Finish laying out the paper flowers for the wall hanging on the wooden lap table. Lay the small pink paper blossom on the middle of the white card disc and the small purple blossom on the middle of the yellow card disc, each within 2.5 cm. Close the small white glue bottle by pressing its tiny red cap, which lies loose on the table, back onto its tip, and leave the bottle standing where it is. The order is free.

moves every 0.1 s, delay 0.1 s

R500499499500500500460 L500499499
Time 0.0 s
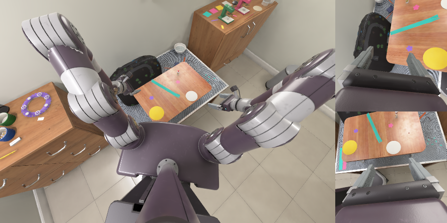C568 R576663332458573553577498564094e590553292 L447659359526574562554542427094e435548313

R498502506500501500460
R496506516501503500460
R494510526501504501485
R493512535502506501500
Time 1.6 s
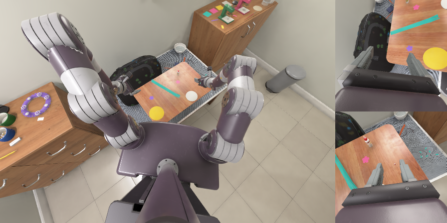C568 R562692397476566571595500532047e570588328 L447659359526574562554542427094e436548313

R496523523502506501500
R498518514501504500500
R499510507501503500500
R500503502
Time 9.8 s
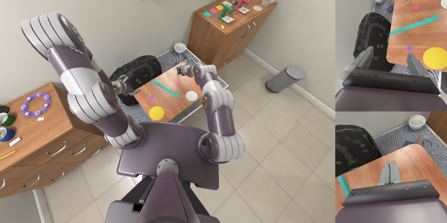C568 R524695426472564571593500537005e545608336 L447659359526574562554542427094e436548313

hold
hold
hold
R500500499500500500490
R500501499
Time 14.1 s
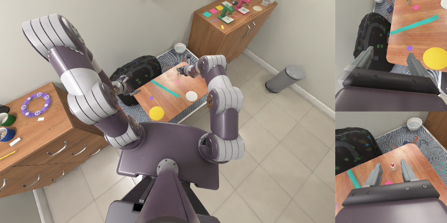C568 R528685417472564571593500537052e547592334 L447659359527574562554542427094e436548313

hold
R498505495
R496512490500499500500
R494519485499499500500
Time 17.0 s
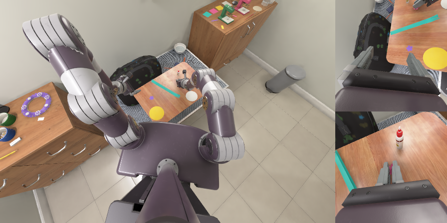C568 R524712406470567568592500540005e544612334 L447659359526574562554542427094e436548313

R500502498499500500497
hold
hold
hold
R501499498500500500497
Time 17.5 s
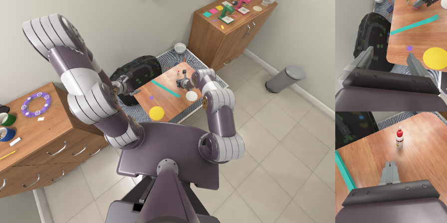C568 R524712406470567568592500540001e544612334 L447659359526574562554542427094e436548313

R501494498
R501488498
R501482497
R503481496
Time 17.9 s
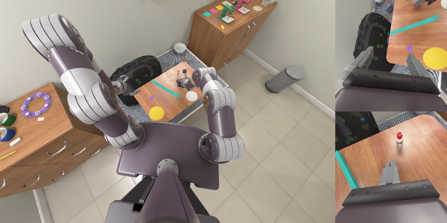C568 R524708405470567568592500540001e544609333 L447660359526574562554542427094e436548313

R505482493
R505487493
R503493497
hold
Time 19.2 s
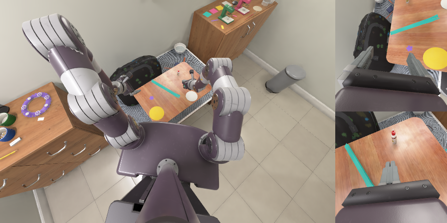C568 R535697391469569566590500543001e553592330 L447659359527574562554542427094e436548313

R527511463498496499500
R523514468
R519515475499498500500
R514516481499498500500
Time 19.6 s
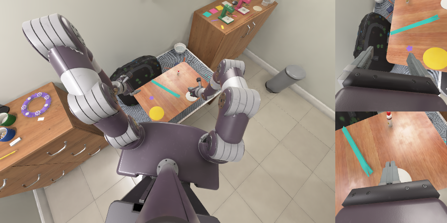C568 R546702376466570563588500547001e564593327 L447659359527574562554542427094e436548313

R509516487499498500500
R505514493
R502511497
R500509498
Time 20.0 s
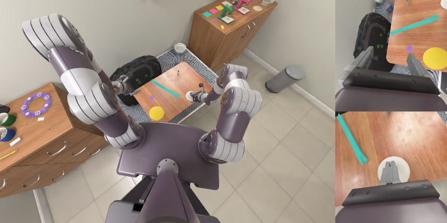C568 R550709370465571561587500550001e569599327 L447659359526574562554542427094e436548313

R500506500
hold
R500502499
hold
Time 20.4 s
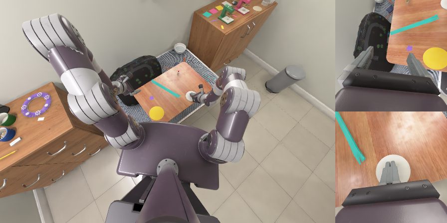C568 R551711370465571561587500550001e569602327 L447659359526574562554542427094e436548313

hold
R500502499499500499523
hold
hold
hold
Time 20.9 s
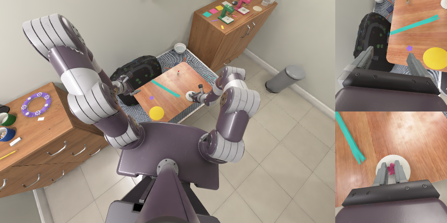C568 R551711371465571561587500550023e569601327 L447660359526574562554542427094e436549313

R500499498
R500494498
R501488499500500500527
R501483498
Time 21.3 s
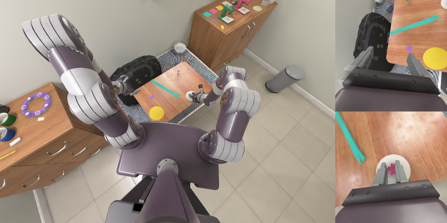C568 R550710370465571561587500550024e569600327 L447660359526574562554542427094e436548313

R501480497
R501480496
R501485496
R501493498
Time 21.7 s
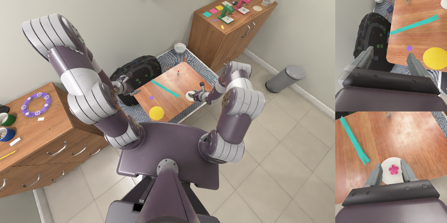C568 R551703369466571561587499549051e569593325 L447659359526574562554542427094e436548313

hold
hold
hold
R502488496 L506508500499498497460
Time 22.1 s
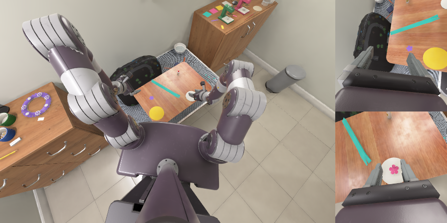C568 R551701369465571561587500550051e569591325 L447659359526574562554542427094e436548313

R504477492 L512518502497496495460
R508472485 L518527504496495492469
R512472480 L522532505496494490500
R511477481 L524537505495493489500
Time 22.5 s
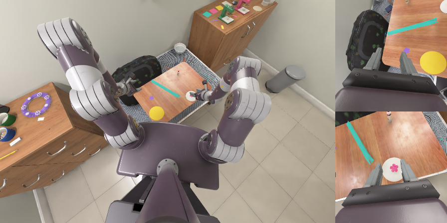C568 R553693365466571561587499549051e571583322 L451667361529574561560535428052e436555320

R508485486 L525540505494492488500
R505492492 L524542505494492488500
L522542505494492488500
L519540503495493489500
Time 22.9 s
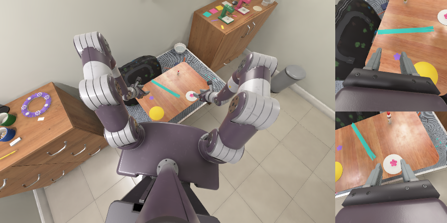C568 R557686360466571561587500549051e574576317 L462684363535574558573518434052e439573334

L514535502496494491500
L509526501496495493500
L505518500497496495500
L502509499
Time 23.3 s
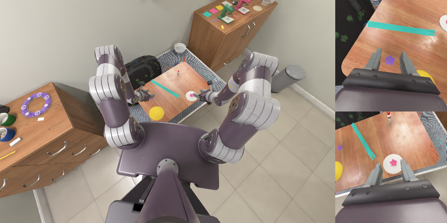C568 R557686359465571561587500550051e574576317 L468700365540573556580502440052e442589341

hold
hold
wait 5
L500498499
hold
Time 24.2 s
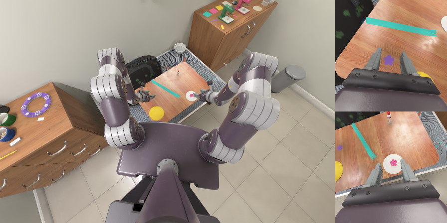C568 R557686359465571561587500550051e574576317 L468702365540573556581500441052e442592341

L500499499
hold
L500501499500500500467
L500508499
L500515499
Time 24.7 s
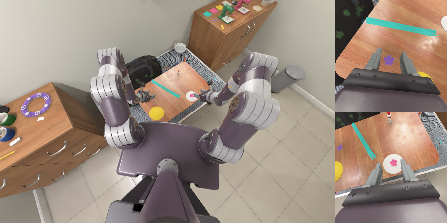C568 R557686359465571561587500550051e574576317 L468702365540573556581500441048e442592341

L499517499
L499514499
L500510499
L500508499
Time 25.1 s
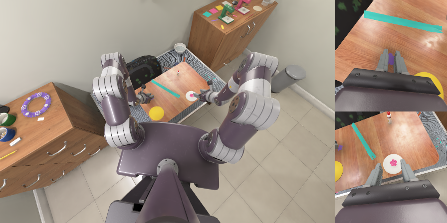C568 R557686359465571561587500550051e574576317 L468709365540573555581500441019e442599342

L500507499
L500505499
hold
hold
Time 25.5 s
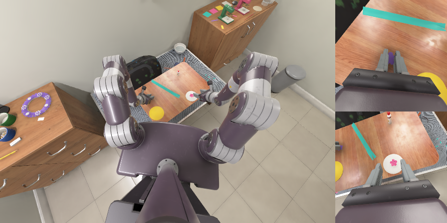C568 R557686360465571561587500550051e574576317 L468712365540572556581500441019e442602343

hold
L500504499500500500492
hold
L500504499499500500494
hold
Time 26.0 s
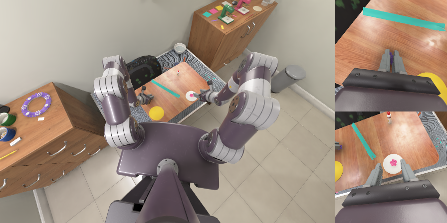C568 R557686360465571561587500550051e574576318 L468712365541572557581500441012e441602343

L500504499499499501497
hold
L500504498499500500497
hold
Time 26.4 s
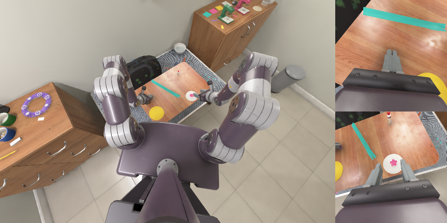C568 R557686360465571561587500550051e574576317 L468712365540572557581500442002e441602343

L500500499
L500495499
L500488498
L501482497
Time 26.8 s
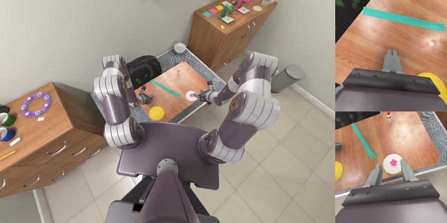C568 R557686359465571561587500550051e574576317 L468711365540572556581500442001e442601343

L502482494
L503483492
L502487493
L501493496
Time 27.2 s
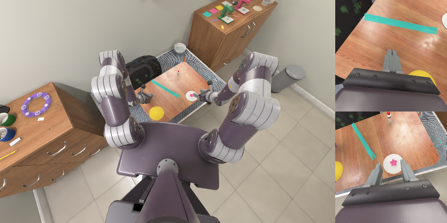C568 R557686359465571561587500550051e574576317 L469704363540573556581500442001e442594342

hold
hold
L503494491499503501500
L507488482498507502500
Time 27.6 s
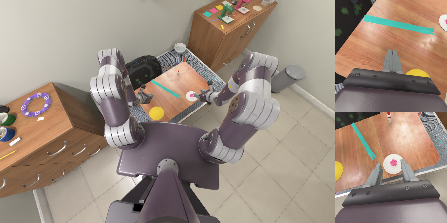C568 R557686359465571561587500550051e574576317 L469702362540572556581500442001e442592341

L511489472498510503500
L515495463497512503500
L517502458497513504500
L517508456497514504500
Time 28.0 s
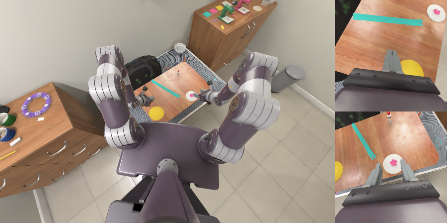C568 R557686359465571561587500550051e574576317 L474698350544576547573501431001e444587340

L515514461496513503500
L512517468497511503500
L509517477498509502500
L506516484498507502500
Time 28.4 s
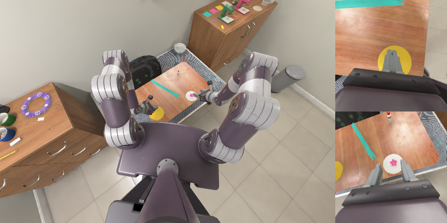C568 R557686359465571561587500550051e574576317 L480704334548581535558501419001e448594340

L502514491498504501500
L500512497
L500509499
L500507499
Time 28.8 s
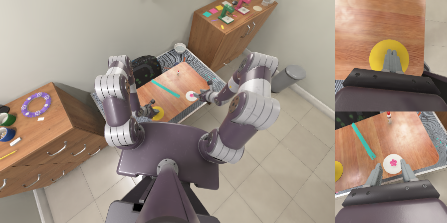C568 R557686359465571561587500550051e574576317 L481710330549582530553500415001e449600341

L500504499
hold
hold
L500504499500500500523
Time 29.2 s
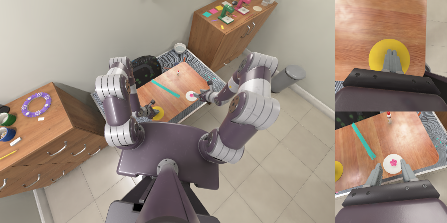C568 R557686360465571561587500550051e574576317 L481711330549582530553500415001e448602341

hold
hold
hold
L500503499
L500498499
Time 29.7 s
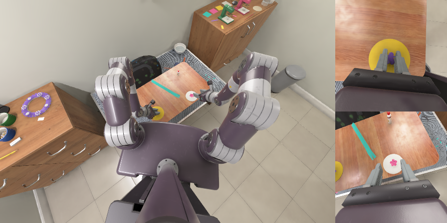C568 R557686360465571561587500550051e574576317 L481711330549581531553500415022e448602341

L500492499499500501529
L501485500
L502478500
L503470500
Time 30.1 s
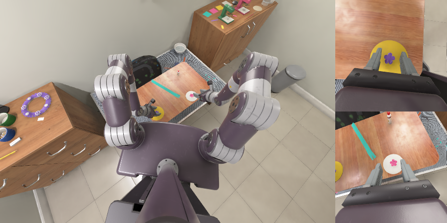C568 R557686359465571561587500550051e574576317 L482707330549582530553500415051e449598341

L505464502
L507463504
L508466504
L507475504
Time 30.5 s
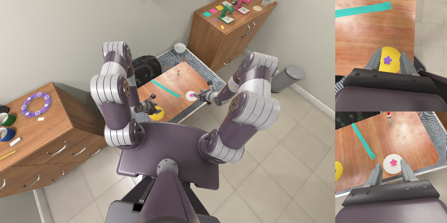C568 R557686359465571561587500550051e574576317 L484692331548582530553500415051e453582338

L506484503
L503492501
L501497500
hold
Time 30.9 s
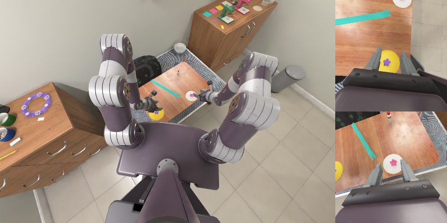C568 R557686360465571561587500550051e574576317 L486686332548582530553500415051e457573335

hold
hold
hold
hold
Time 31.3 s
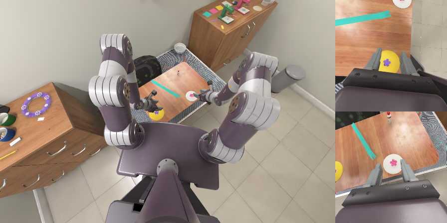C568 R557686359465571561587500550051e574576317 L486686332549582530553500415051e457573335

hold
hold
hold
